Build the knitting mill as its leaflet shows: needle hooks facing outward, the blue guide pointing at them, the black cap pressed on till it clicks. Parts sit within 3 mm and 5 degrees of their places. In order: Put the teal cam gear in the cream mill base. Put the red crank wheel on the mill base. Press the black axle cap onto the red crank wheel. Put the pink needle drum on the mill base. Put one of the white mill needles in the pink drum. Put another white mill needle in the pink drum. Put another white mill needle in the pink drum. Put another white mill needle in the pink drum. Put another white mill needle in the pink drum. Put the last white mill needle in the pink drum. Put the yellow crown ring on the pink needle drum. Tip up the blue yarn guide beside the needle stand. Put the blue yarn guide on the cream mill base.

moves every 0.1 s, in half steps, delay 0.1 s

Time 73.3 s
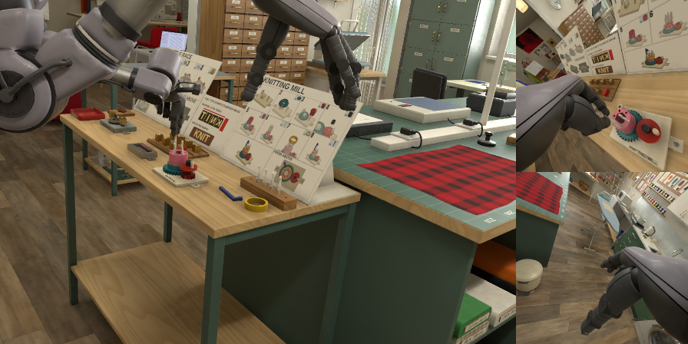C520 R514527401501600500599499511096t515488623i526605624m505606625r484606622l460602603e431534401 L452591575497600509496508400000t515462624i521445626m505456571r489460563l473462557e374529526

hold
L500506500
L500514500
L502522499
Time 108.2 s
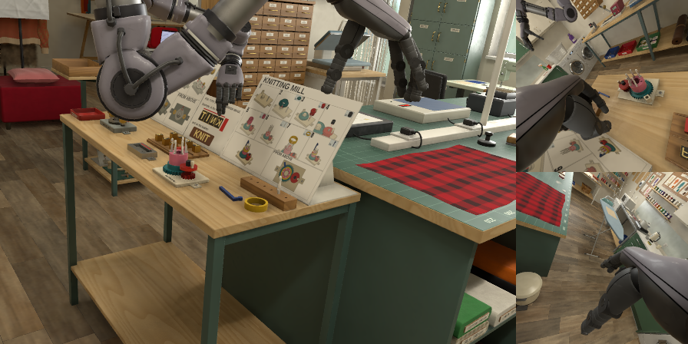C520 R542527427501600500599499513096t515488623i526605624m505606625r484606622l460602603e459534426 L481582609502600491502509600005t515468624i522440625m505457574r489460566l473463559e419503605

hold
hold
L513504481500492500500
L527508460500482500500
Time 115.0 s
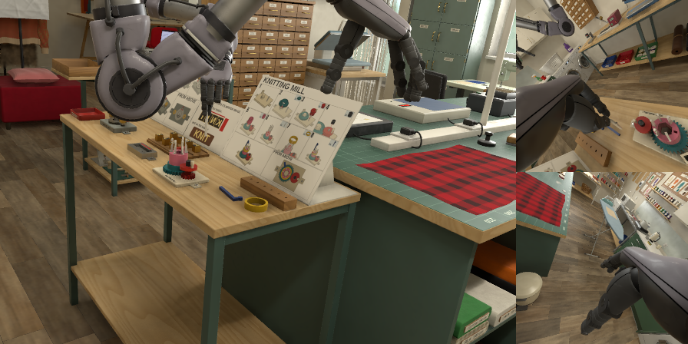C520 R542527427501600500599499513096t515488623i526605624m505606625r484606622l460602603e459534425 L470574573499599489516511598000t515461625i521447626m505457571r489460563l473462557e403500603

L417520544501554502500
L446536529501536502500
L471548515501518502500
L489550504501506502500
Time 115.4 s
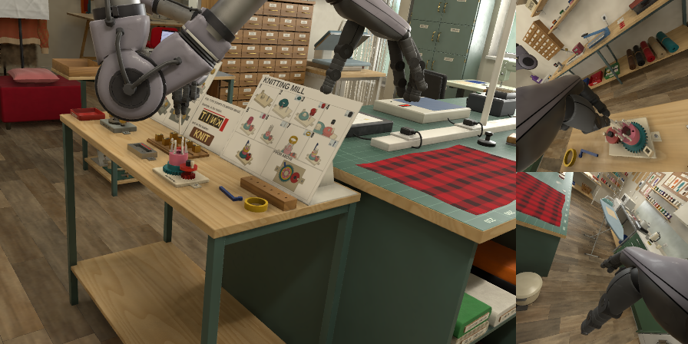C520 R542527427501600500599499513096t515488623i526605624m505606625r484606622l460602603e459534425 L454579582495599489551512585000t515461625i521447626m505457571r489460563l473462557e400498603

L496542501
L500526500
L501514502
L501506502
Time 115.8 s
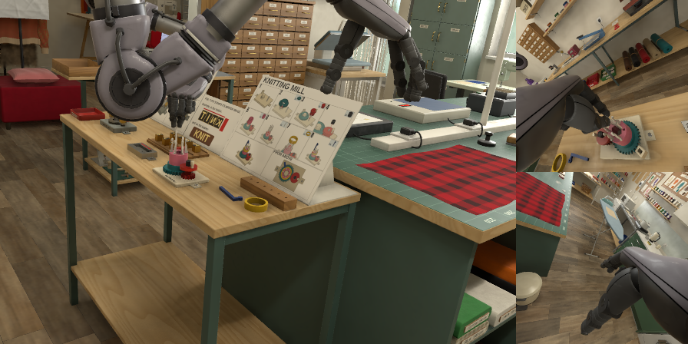C520 R542527427501600500599499513096t515488623i526605624m505606625r484606622l460602603e459534425 L452587582494599489553512584000t515461625i521447626m505457571r489460563l473462557e400507595

hold
hold
hold
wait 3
L499506498
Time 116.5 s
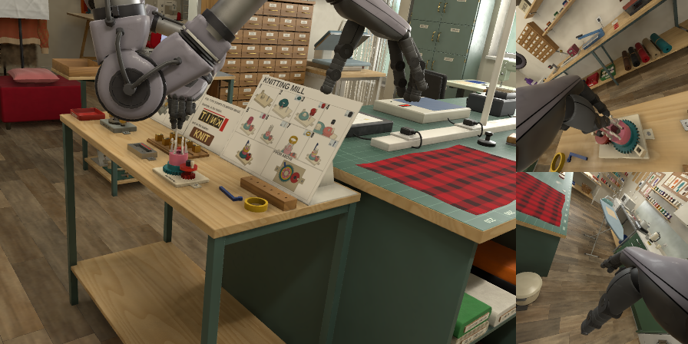C520 R542527427501600500599499513096t515488623i526605624m505606625r484606622l460602603e459534425 L452588583494599490553512584000t515461625i521447626m505457571r489460563l473462557e401508594

L497510499
L499510498
L500508500
hold
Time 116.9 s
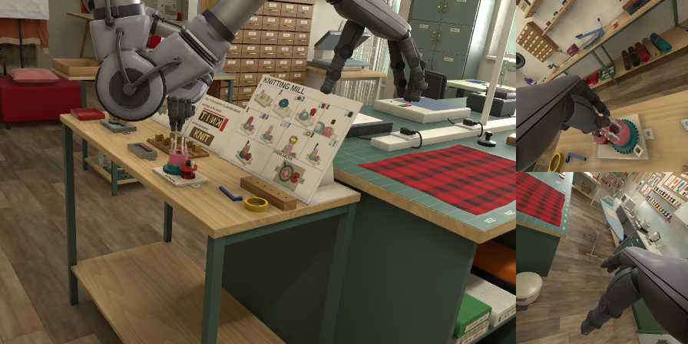C520 R542527427501600500599499513096t515488623i526605624m505606625r484606622l460602603e459534425 L452590582494599489553512584000t515461625i521447626m505457571r489460563l473462557e401510593

L500502500
hold
hold
L498506501500504500500
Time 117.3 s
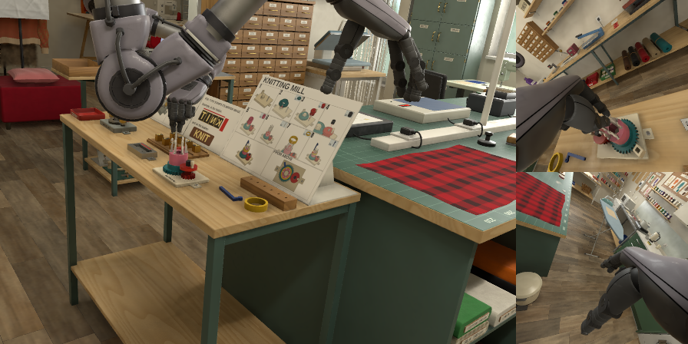C520 R542527427501600500599499513096t515488623i526605624m505606625r484606622l460602603e459534425 L452590582494599490553512584000t515461625i521447626m505457571r489460563l473462557e401510592

L498512501497506499500
L500520500497504499500
L498526501
L499524498
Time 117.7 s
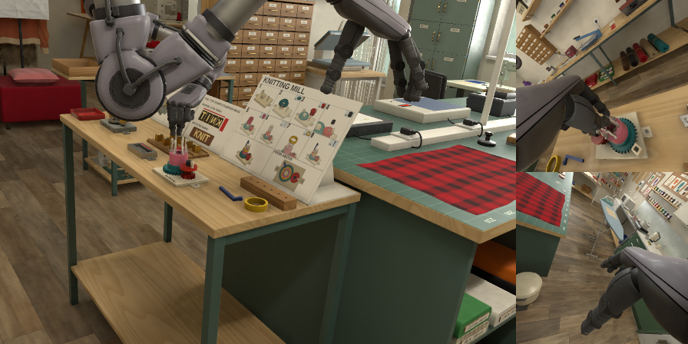C520 R542527427501600500599499513096t515488623i526605624m505606625r484606622l460602603e459534425 L452594583495599489555513582000t515461625i521447626m505457571r489460563l473462557e402513590

L500518500
L500510500
hold
hold
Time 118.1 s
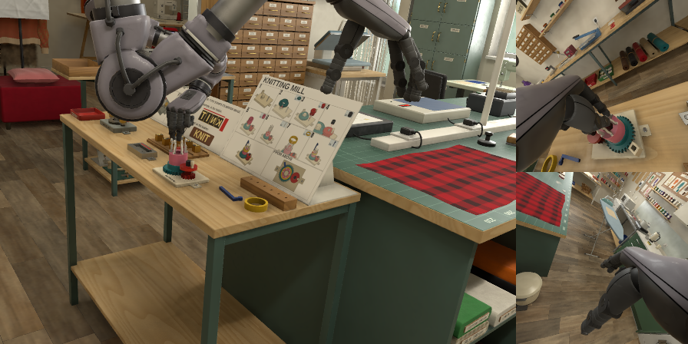C520 R542527427501600500599499513096t515488623i526605624m505606625r484606622l460602603e459534425 L452597582494599489555513582000t515461625i521447626m505457571r489460563l473462557e403516587

hold
Lt502496498m500500499r500500499l500500499
Lt501498499i500502499
L497500499t500500501i500499500m500500501r500500501l500500501
Lt500500501m500500501r500500501l500500501
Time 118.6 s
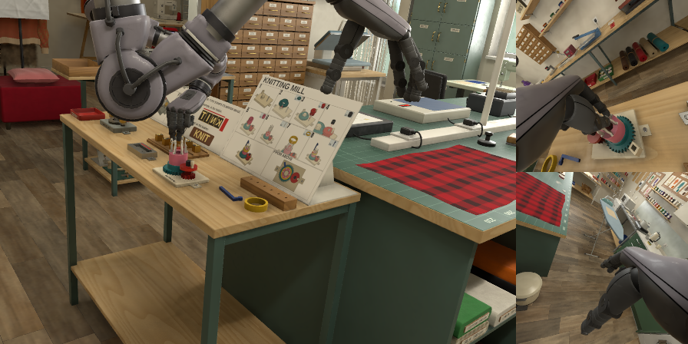C520 R542527427501600500599499513096t515488623i526605624m505606625r484606622l460602603e459534425 L452597582495599489555512583000t515462625i521448626m505457570r489460562l473462557e403516587

L500498500t500501500i500499500
L500498500i500499500
L500496500t500502499i500498500
L500494500t500505500i500495500
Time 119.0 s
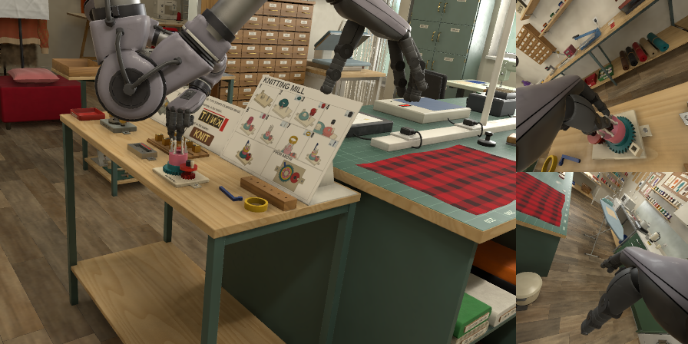C520 R542527427501600500599499513096t515488623i526605624m505606625r484606622l460602603e459534425 L452597582495599489555512583000t515463625i521446626m505457571r489460563l473462558e403515587

L500488500t500506500i500493500m500500501r500500501l500500501
L500478500t500504500m500500502r500500502
L498472501t500501499i500497499m500500502r500500502l500501501
L500480500m500500502l500501501
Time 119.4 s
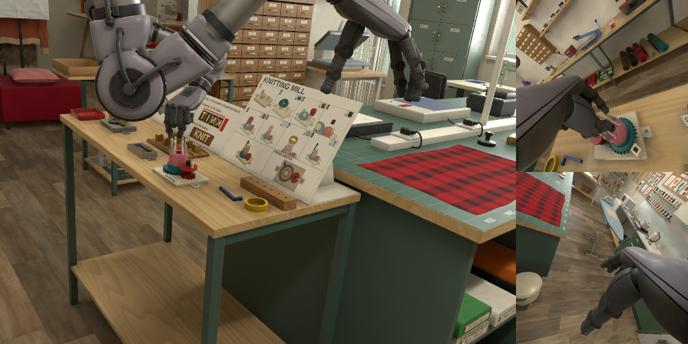C520 R542527427501600500599499513096t515488623i526605624m505606625r484606622l460602603e459534425 L452594582494599489555512583005t514468625i522440626m505457572r489460564l473462558e402513589

Lr500500501
hold
hold
hold
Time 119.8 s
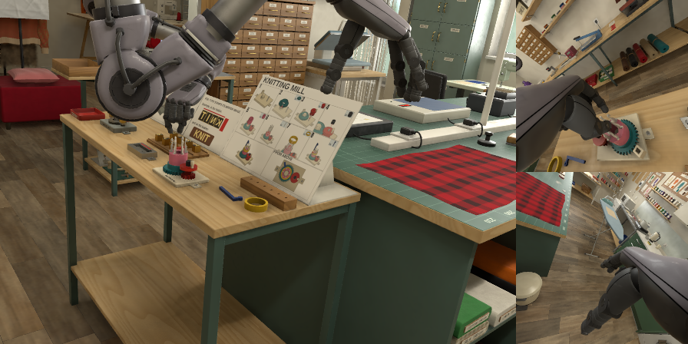C520 R542527427501600500599499513096t515488623i526605624m505606625r484606622l460602603e459534425 L452591582494599489555512582005t515468624i522439625m505457574r489460566l473463559e401511591

Lt500504501i500495502m500500503r500500501
Lt500516503i502481503m500499518r500502512l500501504
Lt500531502i503468502m500480541r500492536l500500524
Lt501536498i503466498m500450545r497458553l496478545
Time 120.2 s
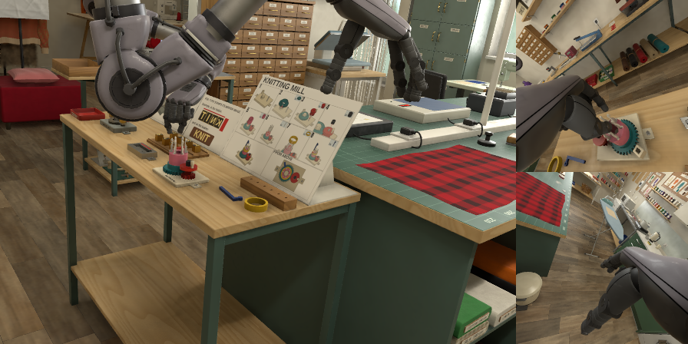C520 R542527427501600500599499513096t515488623i526605624m505606625r484606622l460602603e459534425 L452591582494599489555513582013t515473626i522432627m505457580r489461569l473463560e401511591

Lt501529496i503475496m500441531r496441542l489442541
Lm500456510r495446518l487437518
Lt500507498i501493498m500480500r497471501l491459498
Lr499487498l497488495
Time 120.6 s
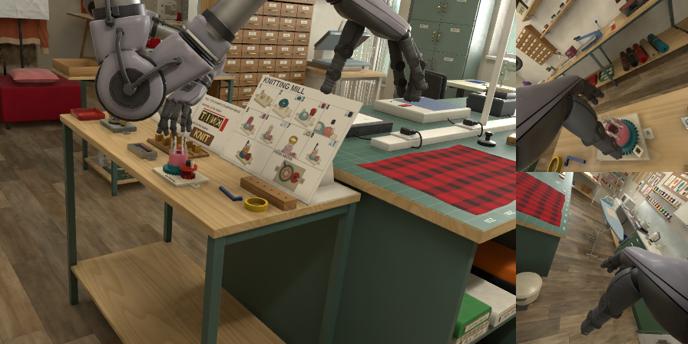C520 R542527427501600500599499513096t515488623i526605624m505606625r484606622l460602603e459534425 L452591582494599489555512582096t515510624i526397625m505400626r485407623l464413610e401511591

L502500499t500495501i500502500m500500499r500499499l501503501
L515504489502496499500t500491501i499506501m500505500r500505500
L533510473502488499500t500491501i499508501m500509500r501510500
L552516452504480499500t500494500i499506500m500510500r501510500l501504502
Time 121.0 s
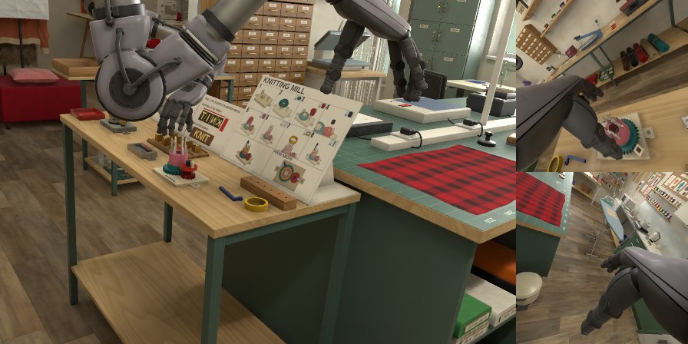C520 R542527427501600500599499513096t515488623i526605624m505606625r484606622l460602603e459534425 L453592581495599489554512583095t515507624i526398625m505396625r484399622l462405606e402513590

L569520439504476499500t500494500i500505500m500505500r500504500
L579524431504472499500i500504500m500505500r500503500
L586526427506470500500i500501500m500501500
L588526427506470500500t500496500i500502500m500502500
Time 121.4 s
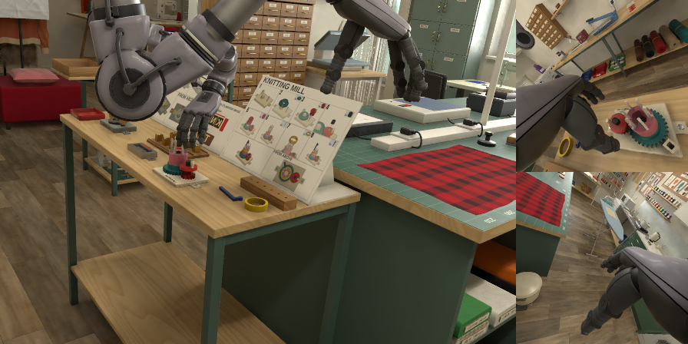C520 R542527427501600500599499513096t515488623i526605624m505606625r484606622l460602603e459534425 L467596569497600491539510592079t516499624i525406625m505405625r485407622l463409608e409523577

L586526425506470498500t499500500i500502500m500502500
L588526425506470498500
L586524427506470498500
L586524427506470498500i500501500m500501500
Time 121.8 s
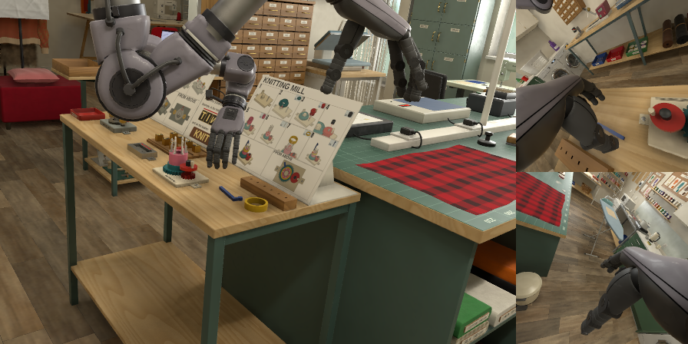C520 R542527427501600500599499513096t515488623i526605624m505606625r484606622l460602603e459534426 L486602553498600495517505598075t515497624i525408625m505408625r485408622l463409608e421532558

L583524428506470498500
L578524434506472498500
L570524441506476498500
L543524462503486497500
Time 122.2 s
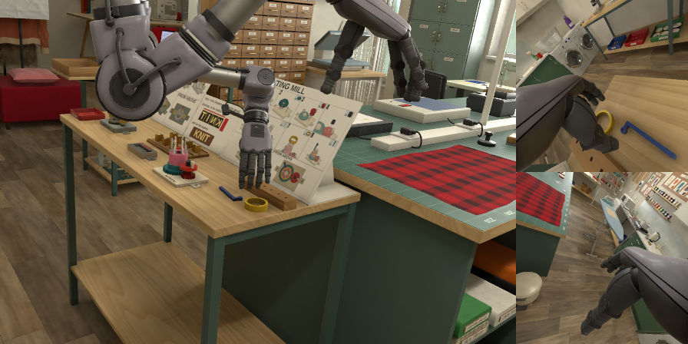C520 R542527427501600500599499513096t515488623i526605624m505606625r484606622l460602603e459534426 L504608537499600499494501600074t515498624i525409625m505408625r485408622l463409608e435535542

L519528481501494497500
L506522498
L503512501
hold
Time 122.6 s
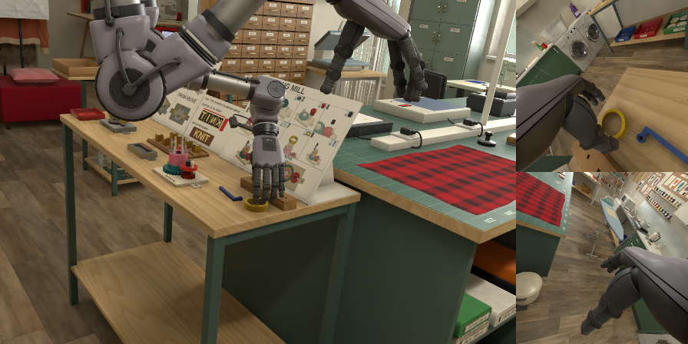C520 R542527427501600500599499513096t515488623i526605624m505606625r484606622l460602603e459534425 L511613532500600500487500599074t515498624i525409625m505409625r485408622l463409608e440534537

hold
hold
hold
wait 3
L497510503
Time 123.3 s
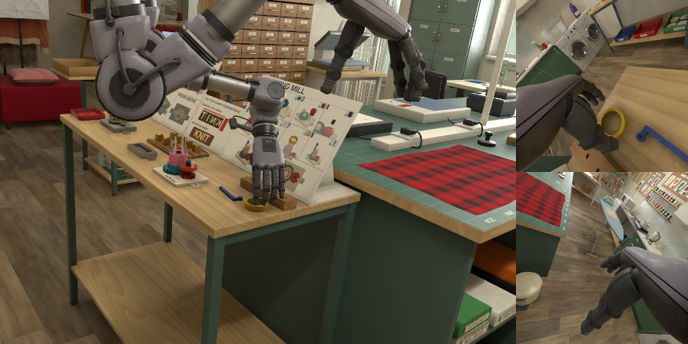C520 R542527427501600500599499513096t515488623i526605624m505606625r484606622l460602603e459534425 L511614532500600500487500599074t515498624i525409625m505409625r485408622l463409608e440534537

L495520506
L497526505
L501524502
L502518499
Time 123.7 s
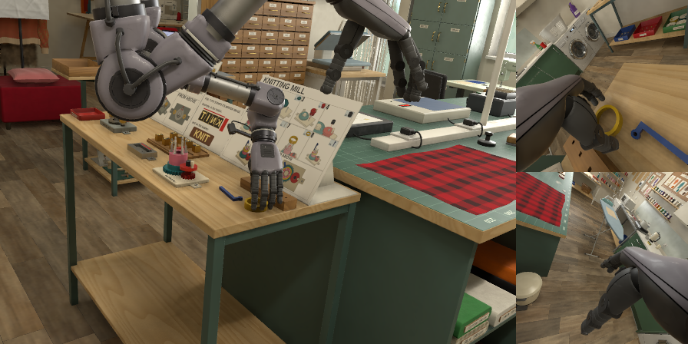C520 R542527427501600500599499513096t515488623i526605624m505606625r484606622l460602603e459534425 L510618533500600500487500599074t515498624i525409625m505409625r485408622l463409608e442534538

L500512500
L500506500
hold
hold
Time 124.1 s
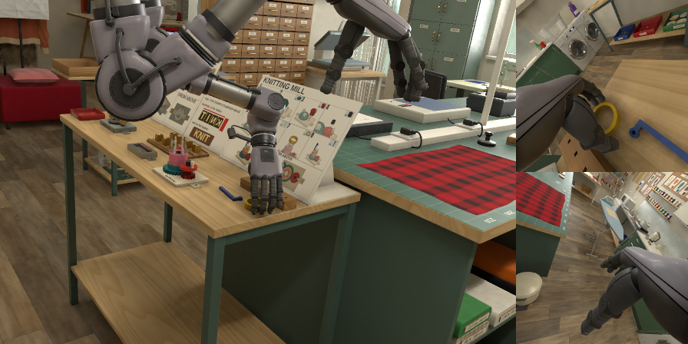C520 R542527427501600500599499513096t515488623i526605624m505606625r484606622l460602603e459534425 L510620533500600500487500599074t515498624i525409625m505409625r485408622l463409608e443534539

Lt500498500i500502500m500502500r500501500l500501501
Lt500494500i500505500m500505500r500505500l501504501
Lm500505500
Lt500495500i500505500m500505500r500505500l501506500
Lt500495500i500505500m500505500r500505500l501505500
Lt500495500i500505500m500505500r500505500l501504500
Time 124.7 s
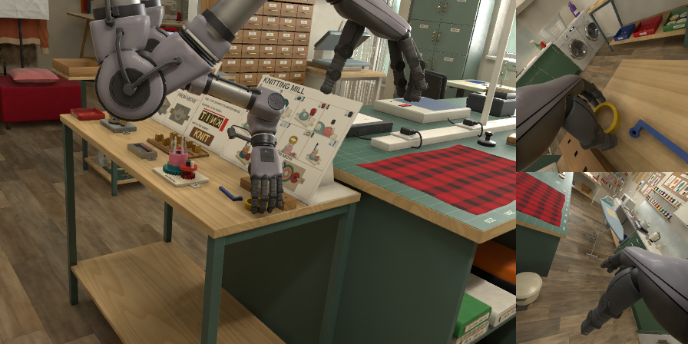C520 R542527427501600500599499513096t515488623i526605624m505606625r484606622l460602603e459534425 L510620533500600500487500599064t515492624i524414625m505414625r486413622l464414609e443534539

Lt500495500i500505500m500505500r500505500l501505500
Lt500496500i500505500m500505500r500505500l501505500
Lt500501500i500505500m500499500r500505500l501505500
Lt500497500i500501500m500500499r500505500
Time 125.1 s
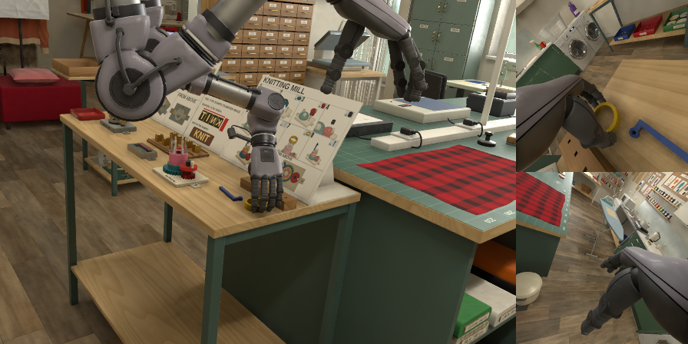C520 R542527427501600500599499513096t515488623i526605624m505606625r484606622l460602603e459534425 L510620533500600500487500599055t515489624i524419625m505419625r486419622l465421609e443534539

Lt501491500i500502500m500501500
Lt501486499i500504500m500503500
Lt501488499
Lt501489499i499507499m500505499r500501500l500501500
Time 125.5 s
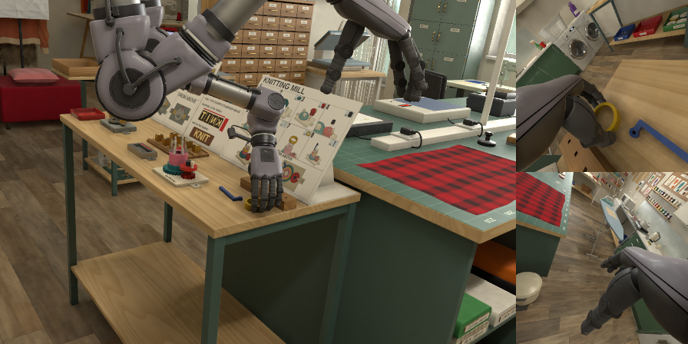C520 R542527427501600500599499513096t515488623i526605624m505606625r484606622l460602603e459534425 L510620533500600500487500599054t515487625i524419626m505418625r487424622l466424609e443534539

Li499508499m500506499
Lr500501500l500501500
Lt501489499
hold
L499488503
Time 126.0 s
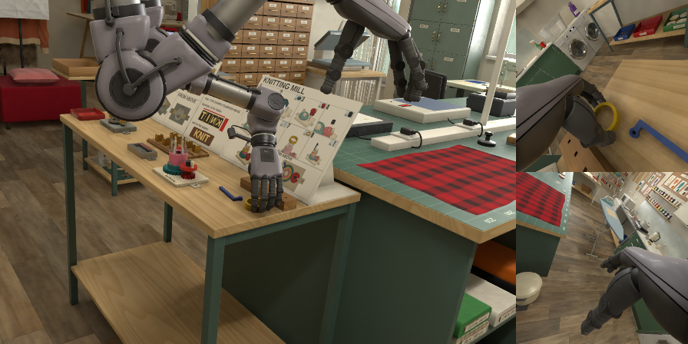C520 R542527427501600500599499513096t515488623i526605624m505606625r484606622l460602603e459534425 L510620533500600500487500599053t515487624i524420625m505419625r487425622l466425609e443534539

L495474506
L483468514500504500500
L472466523500508500500
L450462541500514500500
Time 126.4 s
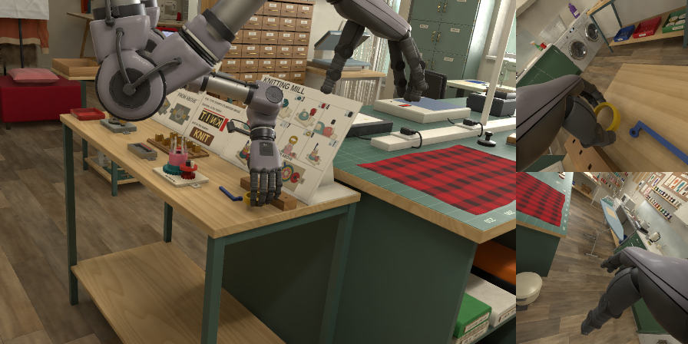C520 R542527427501600500599499513096t515488623i526605624m505606625r484606622l460602603e459534425 L509616535500600500488500599053t515487624i524420625m505419625r487425622l466425609e439534539

L430458557500518500500
L415454570501522502500
L414452573501522502500
L414450573498522501500
